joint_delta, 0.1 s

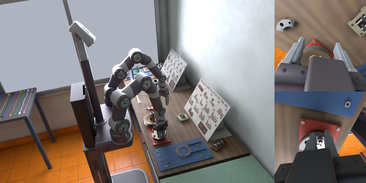R joints -19 14 44 108 0 15 87, 333 -93 70, -1 0 -100, -92 -39 1, 22. L joints 2 31 10 107 0 31 29, 446 204 137, 1 0 -100, 53 -85 1, 73. Torso joints 696. Base. Camera 43 -1240 1188, 12 84 -53, 97 -21 -11

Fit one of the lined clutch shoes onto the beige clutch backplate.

R501465485523496523504502 L563521502477495498512476 B500500500
